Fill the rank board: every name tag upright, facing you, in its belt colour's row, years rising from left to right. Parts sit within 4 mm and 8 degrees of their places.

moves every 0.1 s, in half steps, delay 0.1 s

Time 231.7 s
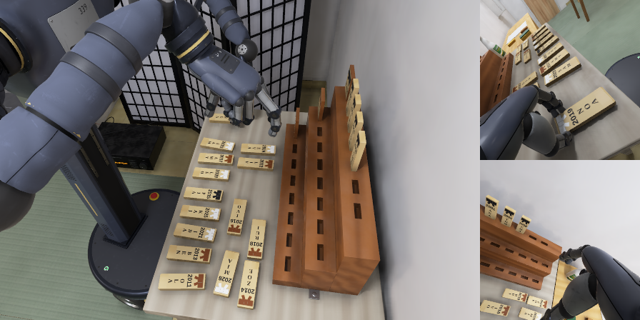C549 R496597352500600499593500464096t515488623i524605624m506606625r490540567l479539559e423575297 L489694461498600499516502599031t515475624i523429625m506430625r490460560l479461555e456601538

L504462484496500467500t502472490r500499497l500499498
L510458471495500465500
L515458462495502463500
L518460456495502463500i499516496r499499499l500499499
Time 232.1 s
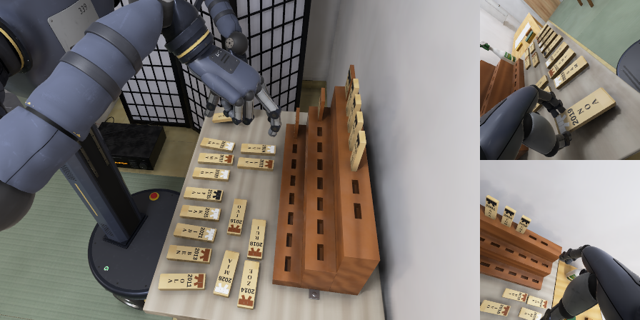C549 R496597352500600499593500464096t515488623i524605624m506606625r490540567l479539559e423575297 L492686457522597495517501599030t515475624i523429625m506430625r490459557l479460552e454596541

L520464454493500463500
L522468455493500463500
L524470455495500463500r500498499l500499499
L527472453495500461500
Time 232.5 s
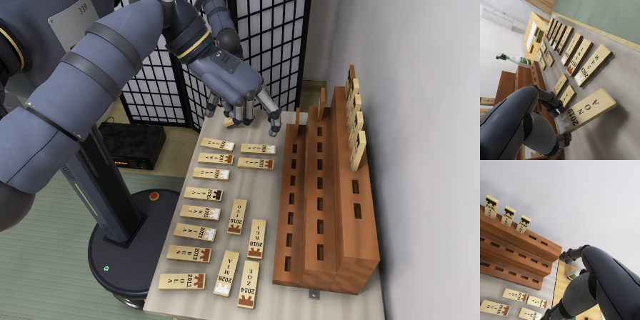C549 R496597352500600499593500464096t515488623i524605624m506606625r490540567l479539559e423575297 L500677448548587491518500598030t514475624i524430625m506430625r490459557l478459552e453600540

L529476453493500461500
L530478456493500461500
L532480456495500461500
L535482454495500461500
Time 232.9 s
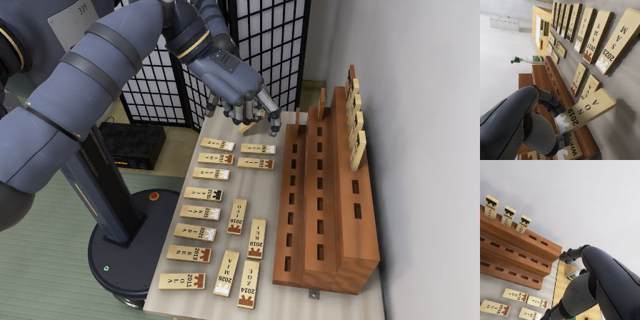C549 R496597352500600499593500464096t515488623i524605624m506606625r490540567l479539559e423575297 L509671438571569488517500599030t514475624i524430625m506430625r490457556l478458551e450614536

L537484455493500463500
L536486457493500463500
L538488457495500461500
L542492455495500461500
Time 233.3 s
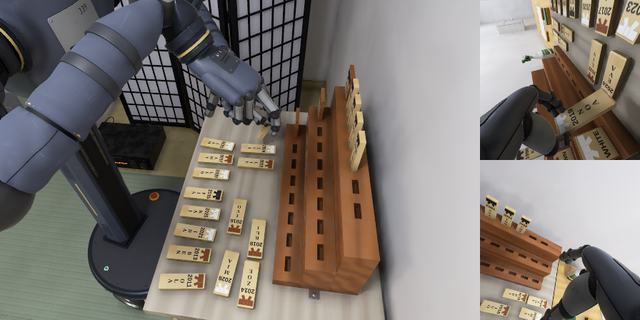C549 R496597352500600499593500464096t515488623i524605624m506606625r490540567l479539559e423575297 L519666429588545486517499599030t514475624i524430625m506430625r490457556l478458551e444630527

L544496458493500463500
L541502465493500463500
L538506475495500463500
L526508485496500471500
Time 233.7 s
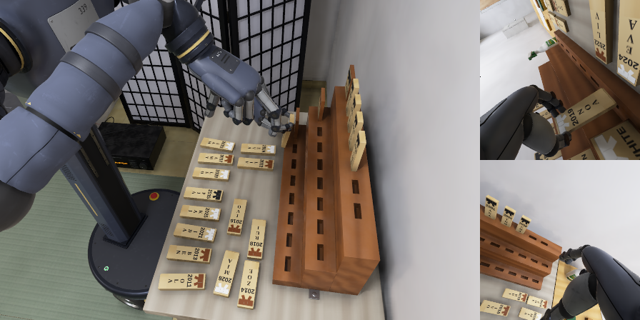C549 R496597352500600499593500464096t515488623i524605624m506606625r490540567l479539559e423575298 L529664421597518484516498599030t514475624i524430625m506430625r490457556l478458551e436645512

L513510492496500481500
hold
L498502500500500498500
L498500500
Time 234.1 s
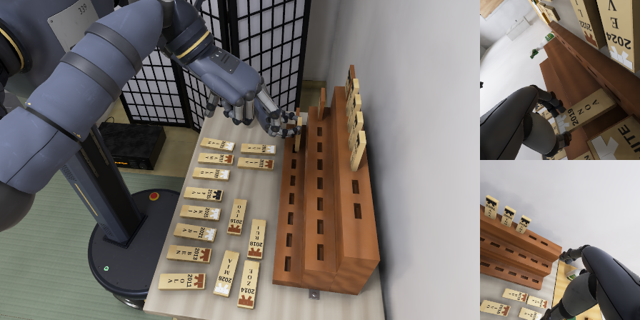C549 R496597352500600499593500464096t515488623i524605624m506606625r490540567l479539559e423575298 L533665419599506484516498599030t514475624i524430625m506430625r490457556l478458551e432650506

hold
hold
L492500499
L488502500498500502500
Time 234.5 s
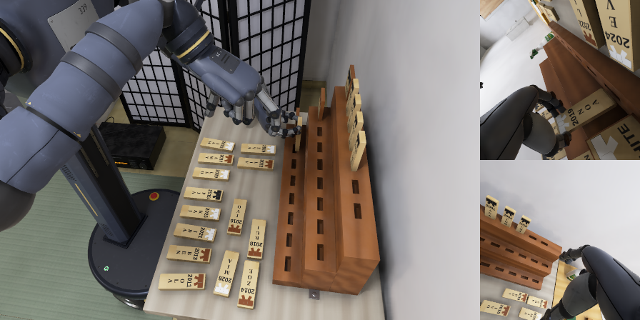C549 R496597352500600499593500464096t515488623i524605624m506606625r490540567l479539559e423575298 L532665419599506484516498599030t514475624i524430625m506430625r490457556l478458551e432650507

L490506501
L494510499
L496512499
L496512499
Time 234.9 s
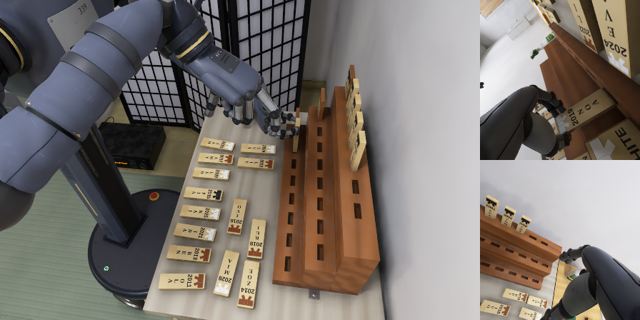C549 R496597352500600499593500464096t515488623i524605624m506606625r490540567l479539559e423575298 L532667420599507484516499599030t514475624i524430625m506430625r490457556l478458551e430650506

L496512497
L496512497
L496512499
L496512499
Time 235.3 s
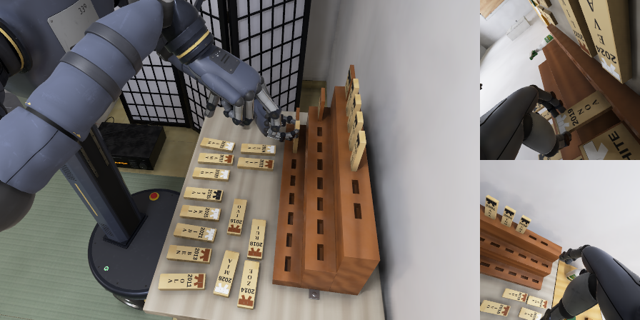C549 R496597352500600499593500464096t515488623i524605624m506606625r490540567l479539559e423575298 L531670420599507484516499599030t514475624i524430625m506430625r490457556l478458551e429651504

L498512498
L498510498
hold
hold
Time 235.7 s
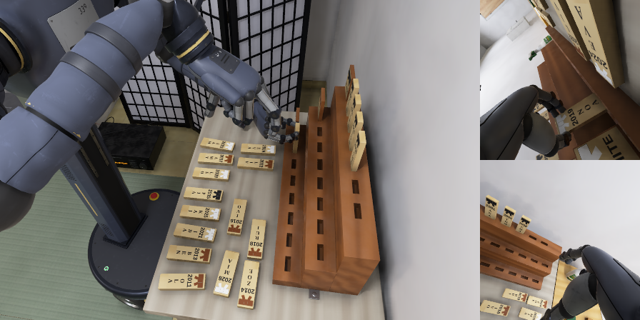C549 R496597352500600499593500464096t515488623i524605624m506606625r490540567l479539559e423575298 L532672420599507484516499599030t514475624i524430625m506430625r490457556l478458551e428652503

L496500499t502483496i499510498m500508498
Lt500497500i500502500m500502500
Lt500501500i500499500m500499500
Lt500502500i500497500m500497500
L496500499t500502500i500496500m500496500
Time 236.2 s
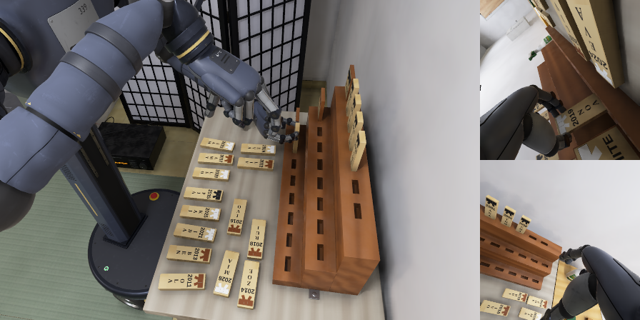C549 R496597352500600499593500464096t515488623i524605624m506606625r490540567l479539559e423575298 L531671420599507484516499599034t514477624i524428625m506428625r490457556l478458551e428652503

L494498499500500502500t500505500i500495500m500495500r500501501l500501501
L490496501501498506500i500497500m500497500r500501502l501502504
L484496500502498512500t501504500i500499500m500499500r500502506l500501503
L472496498503500523500r500501504l501502505
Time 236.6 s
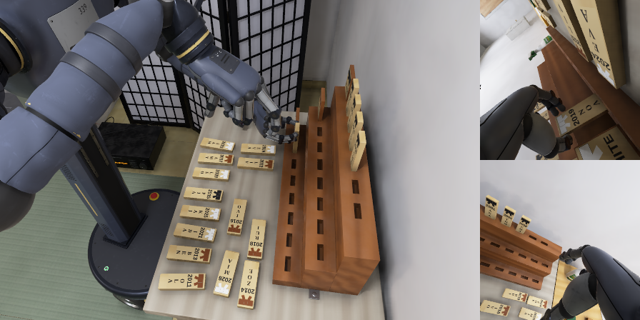C549 R496597352500600499593500464096t515488623i524605624m506606625r490540567l479539559e423575298 L530671420598510485515500599043t514481624i524424625m506424625r490458557l478459553e430650507

L462494499504500531500r500503504l500500503
L452496499505500535500r500502503l500500503
L446498499505500535500r500501503l500500502
L444500498505500535500r500500502
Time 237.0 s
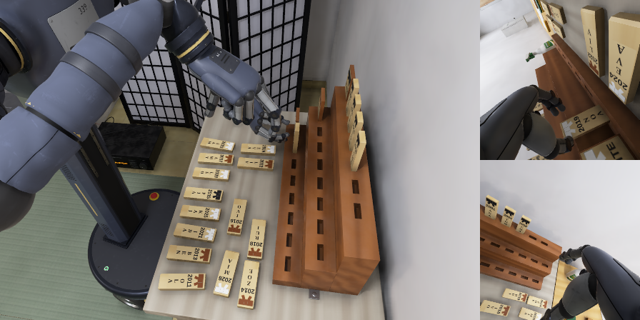C549 R496597352500600499593500464096t515488623i524605624m506606625r490540567l479539559e423575298 L522671420593533486515500599044t515483624i524424625m506424625r490461563l478460557e440640518

L444502496505500537500
L444502494505500537500r500499502l501500501
L444504494505500535500
L444506494505500535500
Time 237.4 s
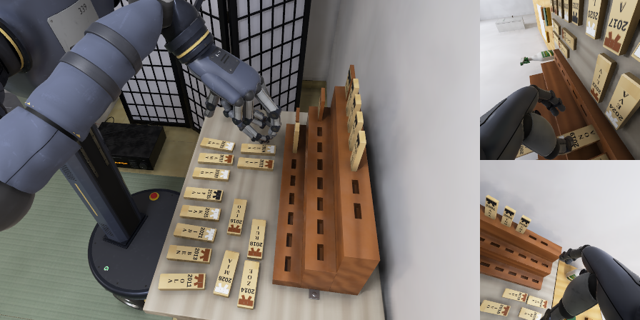C549 R496597352500600499593500464096t515488623i524605624m506606625r490540567l479539559e423575297 L509672419580558488514501599044t515483624i524424625m506424625r490460565l479460559e448633522

L446506493505502537500l500501501
L448506493505502537500
L448508493505500535500
L449510491505500535500
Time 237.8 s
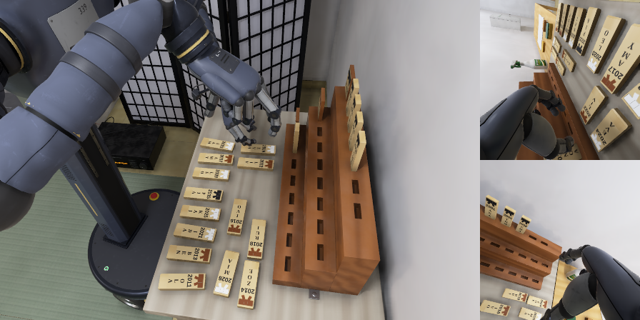C549 R496597352500600499593500464096t515488623i524605624m506606625r490540567l479539559e423575297 L497674418561578490514502599044t515483624i524424625m506424625r490460566l479461560e453629522

L449514491507500537500
L449516491505500537500
L451520491505500537500
L452524493505500535500
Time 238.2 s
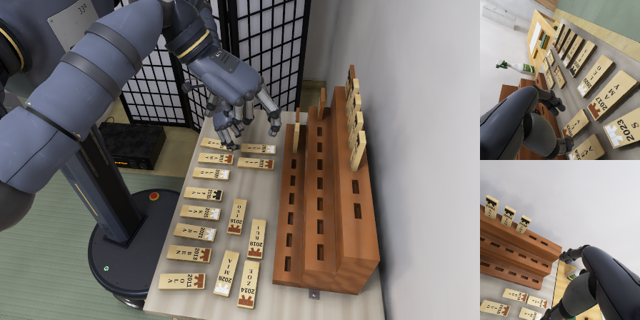C549 R496597352500600499593500464096t515488623i524605624m506606625r490540567l479539559e423575298 L486678417537593493514502599044t515483624i524424625m506424625r490460566l478461560e457629520

L456528494505500535500
L467530493505500535500
L477532493505500535500
L486526496504500527500
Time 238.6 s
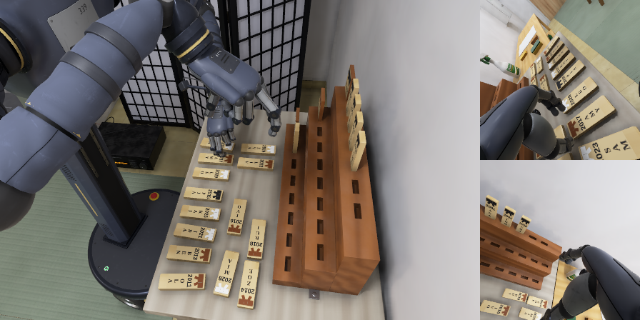C549 R496597352500600499593500464096t515488623i524605624m506606625r490540567l479539559e423575298 L477684416511599497513502599044t515483624i524424625m506424625r490460566l478461560e460630516

L494516497504500517500
L496508499501500508500
hold
hold
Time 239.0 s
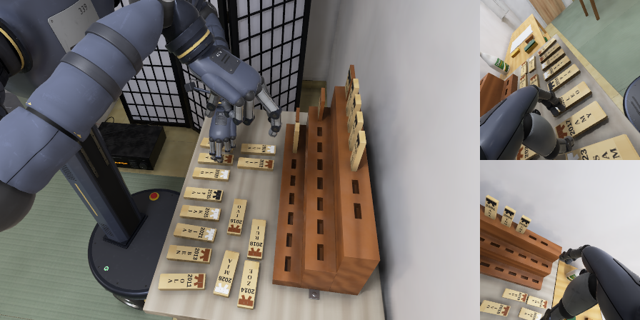C549 R496597352500600499593500464096t515488623i524605624m506606625r490540567l479539559e423575298 L476687416499600498513502599044t515483624i524424625m506424625r490460566l478461560e461630515

L496502497502500500500
L496502497
hold
hold
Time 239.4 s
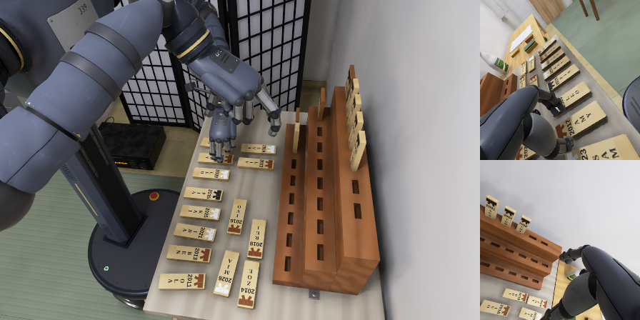C549 R496597352500600499593500464096t515488623i524605624m506606625r490540567l479539559e423575298 L476687416499600499513501599044t515483624i524424625m506424625r490460566l478461560e461630515

hold
L494516499
L494532499
L494534497
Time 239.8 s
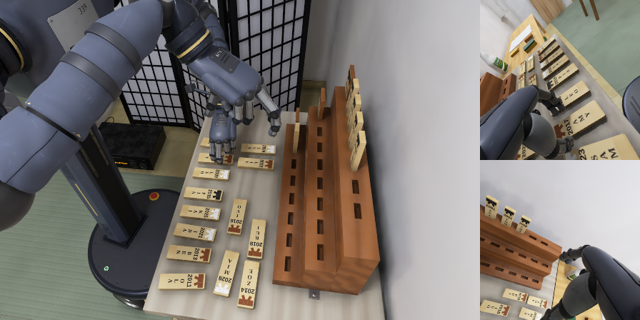C549 R496597352500600499593500464096t515488623i524605624m506606625r490540567l479539559e423575298 L476690416499600499513501599044t515483624i524424625m506424625r490460566l478461560e460631515

L496528497t500496500i500504500m500504500
L496522499t500488500i500511500m500511500
L496514499t500492499i500504499m500503499r500500499l500500499
Lt500499500i500503500m500502500r500500501l501500500
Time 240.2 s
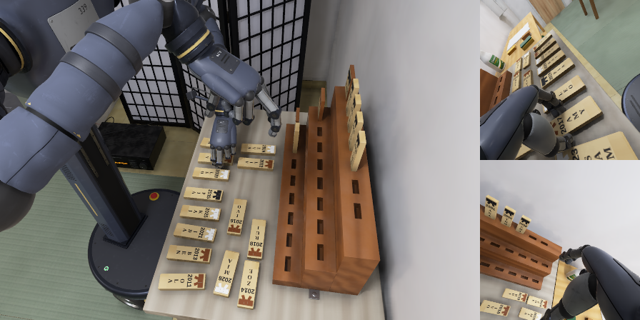C549 R496597352500600499593500464096t515488623i524605624m506606625r490540567l479539559e423575298 L476695416499600499513502599033t515478625i524430626m506430625r490460566l478461560e459633514

L496504499500500500500t501490498i499505499m500504499r500500499l500500499
Lt502479495i498512498m500511497r500500497l501499498
Lt503469490i498516496m499515495l501500497
L496502499r500500497l501499497
L496494497499500494500t503469489i498516495m499515494r500500497
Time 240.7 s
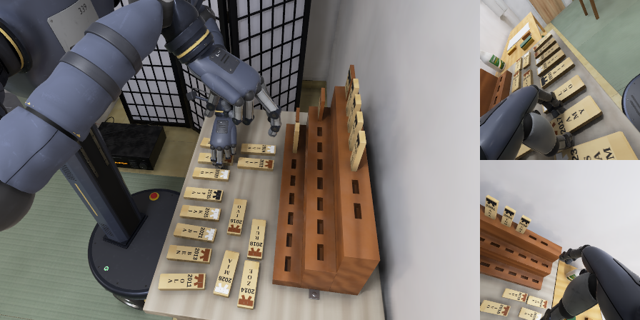C549 R496597352500600499593500464096t515488623i524605624m506606625r490540567l479539559e423575298 L476695416499600498513502599031t515476624i523431625m506431625r490460563l479461557e459633514

L497480494498500486500r500500497l500500498
L502460486495500475500r500500497l500500498
L509444477494502467500
L519438462495502463500i499517495r500499497l500499498
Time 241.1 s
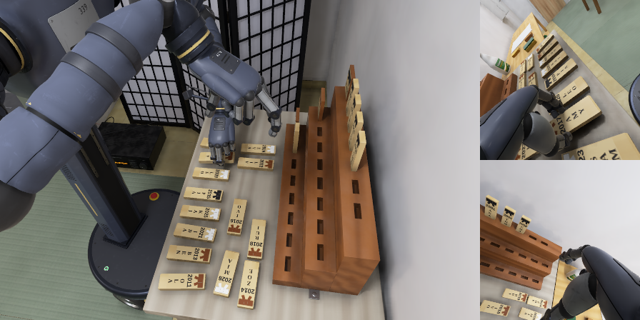C549 R496597352500600499593500464096t515488623i524605624m506606625r490540567l479539559e423575298 L477688414513599496513502599030t515476624i523431625m505431625r490460560l479460554e458633515

L527438449495500463500
L536442444495500463500
L540448441495500463500r499499499l500499498
L541454439495500463500
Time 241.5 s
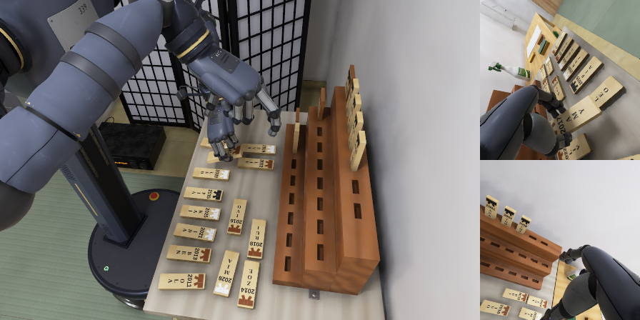C549 R496597352500600499593500464096t515488623i524605624m506606625r490540567l479539559e423575298 L486675403540591492514502599030t515476624i524431625m506431625r490459557l479459553e460637506

L543456437495502461500
L545460438495502461500r500499499
L547462438493500461500
L549466436493500463500
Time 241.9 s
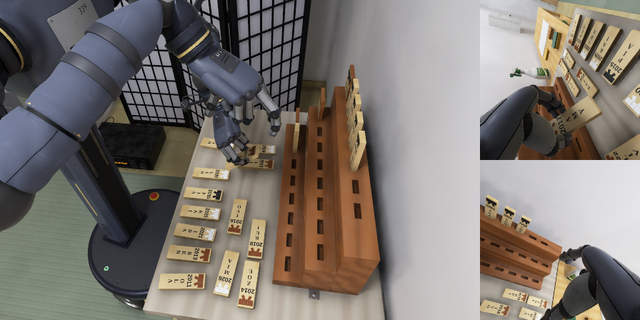C549 R496597352500600499593500464096t515488623i524605624m506606625r490540567l479539559e423575298 L500663388568573489515502599030t515476624i524431625m506431625r490458556l478458551e463641493

L549470436495502463500
L551472436495502461500
L555474437493500461500
L557478437493500463500
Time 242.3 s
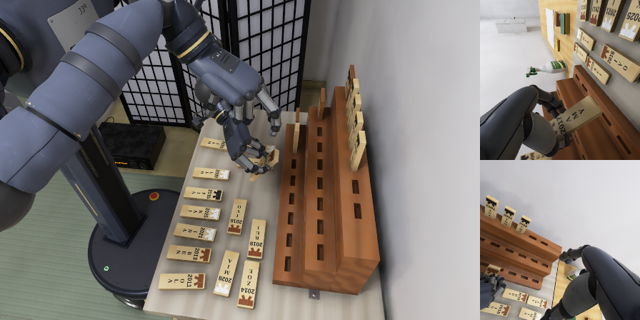C549 R496597352500600499593500464096t515488623i524605624m506606625r490540567l479539559e423575298 L511656376583553486516501599030t515476624i524431625m506431625r490458556l478458551e465643480

L559482437493502463500
L565488440493502461500
L568492445493500461500
L565500452493500461500
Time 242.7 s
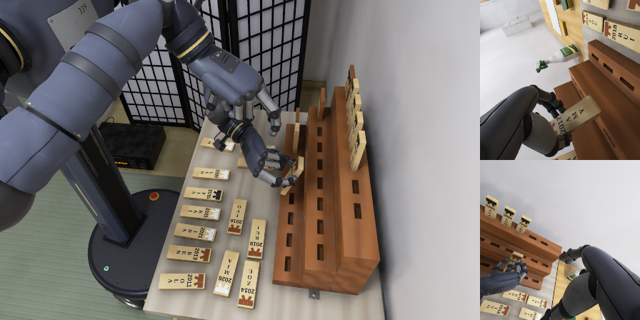C549 R496597352500600499593500464096t515488623i524605624m506606625r490540567l479539559e423575298 L527651362595527484516501599030t515476624i524431625m506431625r490458556l478458551e464644467

L557508463495502463500
L539512479496502471500
L521516493498502482500
L506514499
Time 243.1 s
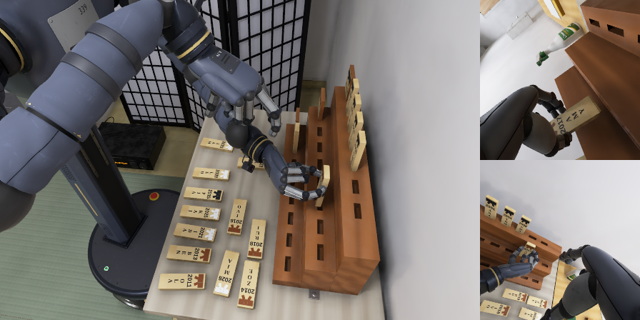C549 R496597352500600499593500464096t515488623i524605624m506606625r490540567l479539559e423575298 L538651355599503484516500599030t515476624i524431625m506431625r490458556l478458551e456648457

hold
hold
hold
hold
L494502501
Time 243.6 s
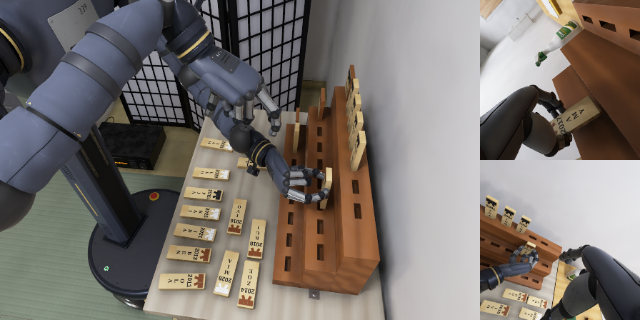C549 R496597352500600499593500464096t515488623i524605624m506606625r490540567l479539559e423575298 L539652355599501483517500599030t515476624i524431625m506431625r490458556l478458551e456648456

L492502503500498500500
L492506501
L494510499
L496512499
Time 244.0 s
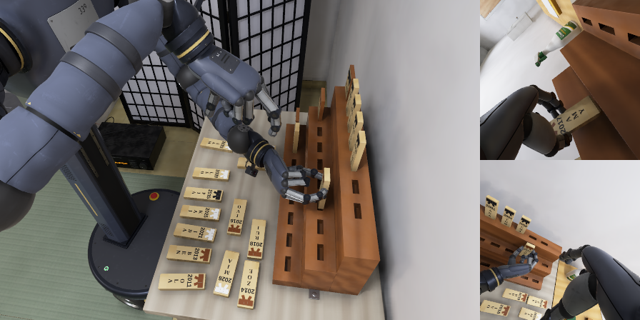C549 R496597352500600499593500464096t515488623i524605624m506606625r490540567l479539559e423575298 L538654356599501484516500599030t515476624i524431625m506431625r490458556l478458551e453649456

L498510498
L498510498
L496512499
L496512499
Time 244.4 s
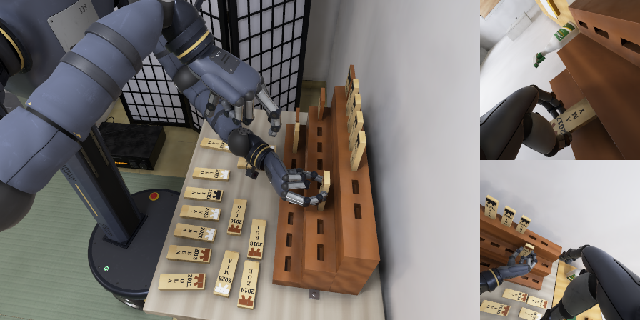C549 R496597352500600499593500464096t515488623i524605624m506606625r490540567l479539559e423575298 L538656356599501484516500599030t515476624i524431625m506431625r490458556l478458551e451650454

L498510500
L496510499
L496510499
L496506499
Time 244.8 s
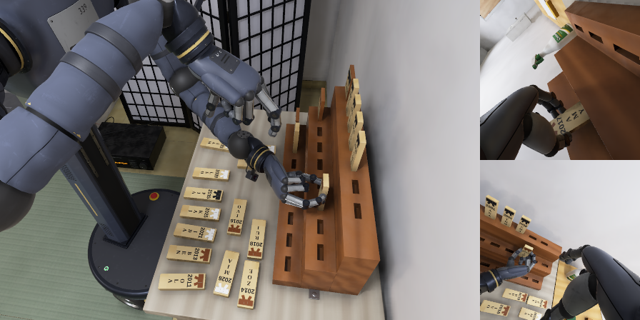C549 R496597352500600499593500464096t515488623i524605624m506606625r490540567l479539559e423575298 L538658356599501484516500599030t515476624i524431625m506431625r490458556l478458551e448651452

hold
hold
hold
L498500500t501481495i499510497m500509497
Lt500497500i500502500m500502500
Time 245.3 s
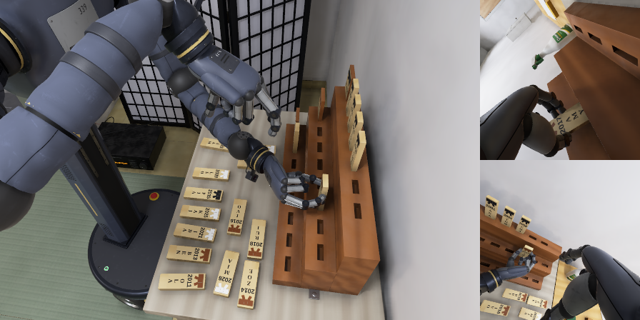C549 R496597352500600499593500464096t515488623i524605624m506606625r490540567l479539559e423575298 L538658356599501484516500599031t514476624i524431625m506431625r490458556l478458551e448651452

Lt500501500i500499500m500499500
Lt500502500i500497500m500497500
L496500499t500503500i500496500m500496500
L492496501t500506500i500494500m500494500r500501501l500501501
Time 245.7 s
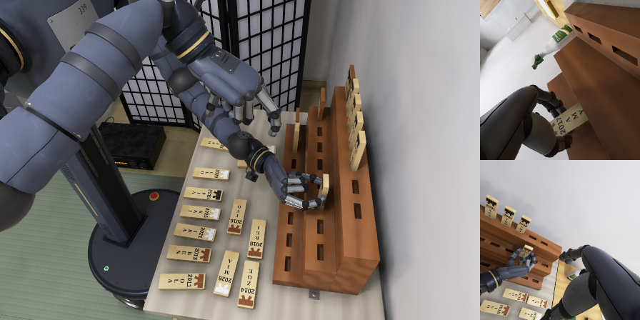C549 R496597352500600499593500464096t515488623i524605624m506606625r490540567l479539559e423575298 L538658356599501484516500599037t514479624i524428625m506428625r490458556l478458551e448651452

L486490500499500504500t501505500i500496500m500496500r500503503l501502503
L479492503503502510500t501502500r500501506l501502505
L465496517505502521500r500501505
L451498532508502531500m501500500
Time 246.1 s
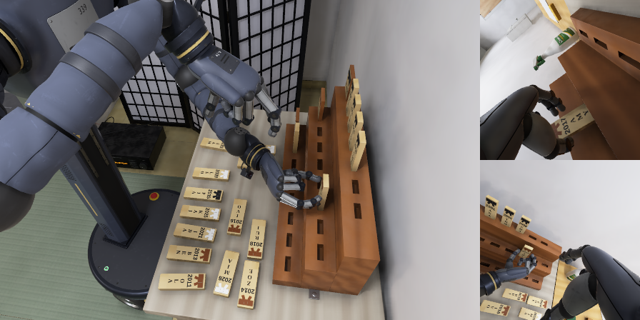C549 R496597351500600499593500464096t515488623i524605624m506606625r490540567l479539559e423575298 L534657358598510483517500599045t515483624i524424626m506424625r490460561l479461555e456649461

L441502544509502536500r500500502l500500502
L440502554509502536500r500500502
L442504559507502535500r500500502l500500502
L445504559507502535500r500500502l500500502
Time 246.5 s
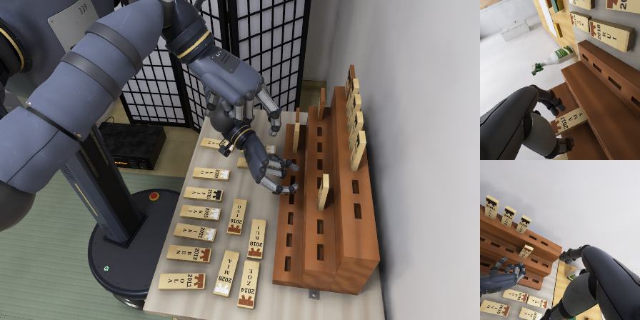C549 R496597352500600499593500464096t515488623i524605624m506606625r490540567l479539559e423575298 L521659369592537483519499598044t515483624i524424626m507424625r490460564l479461557e464644477

L447506561509502536500r500500502
L451508564509502536500e526462572
L453510566507502535500e522460574
L455510566507502535500l501500501
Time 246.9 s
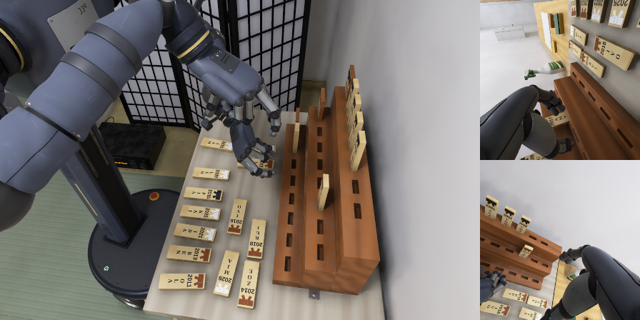C549 R496597352500600499593500464096t515488623i524605624m506606625r490540567l479539559e423575297 L508662386576563484522498598044t515483624i524424626m507424625r490460566l478461559e468638491

L457512565507502535500
L459514565507500535500
L461518565507500535500
L463520566507502535500
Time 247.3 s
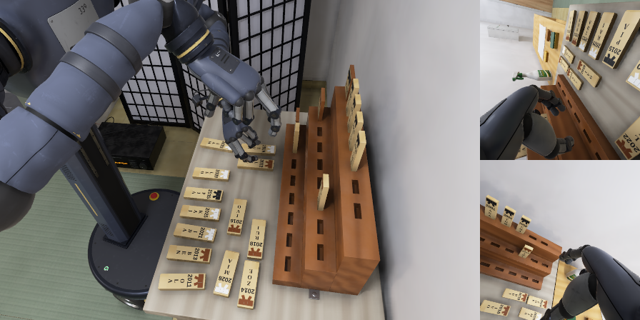C549 R496597352500600499593500464096t515488623i524605624m506606625r490540567l479539559e423575297 L499665399559580487523499597044t515483624i524424626m507424625r490460566l479461560e469630505

L463520566507502535500
L463524564509502536500
L465528564509502536500
L467532562507500535500
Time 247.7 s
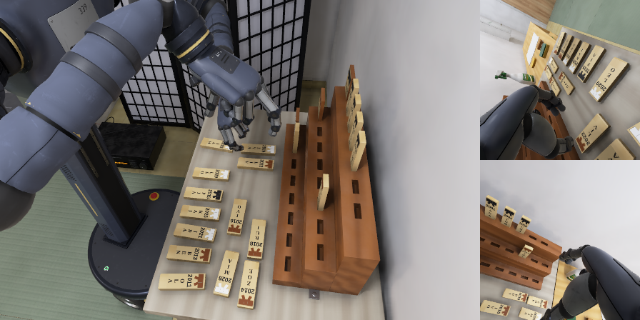C549 R496597352500600499593500464096t515488623i524605624m506606625r490540567l479539559e423575297 L490671414535593491526499597044t515483624i524424626m507424625r490460566l479461560e468621517

L470540560507500535500
L472546555508502533500
L478550543508502533500
L484550530508502533500
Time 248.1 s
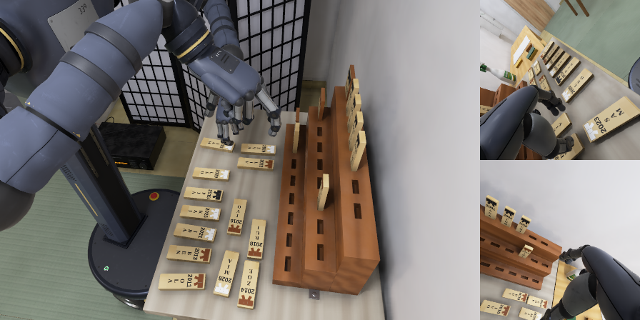C549 R496597352500600499593500464096t515488623i524605624m506606625r490540567l479539559e423575297 L484681426510599496527501596044t515483624i524424626m507424625r490460566l479461560e465616524

L492540515506502527500
L495526503506502517500
L496512499503500508500
hold
